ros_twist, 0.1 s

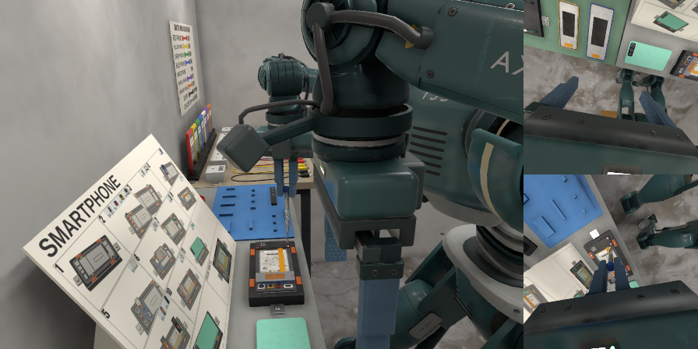R 326 -78 975, 0 0 -100, -96 27 0, 13. L 301 315 1051, 0 0 -100, 0 -100 0, 110. Base. Camera 368 562 1248, 1 -94 -35, -100 1 -5

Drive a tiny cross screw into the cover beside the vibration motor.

right_twist: {linear: {x: -0.006, y: -0.005, z: 0.004}, angular: {x: 0.01, y: -0.01, z: 2.04}}
right_gripper: {position: 0.000}
left_twist: {linear: {x: 0.000, y: 0.000, z: 0.000}, angular: {x: 0.00, y: 0.00, z: 0.00}}
left_gripper: {position: 0.110}
cmd_vel: {linear: {x: 0.000, y: 0.000}, angular: {z: 0.00}}
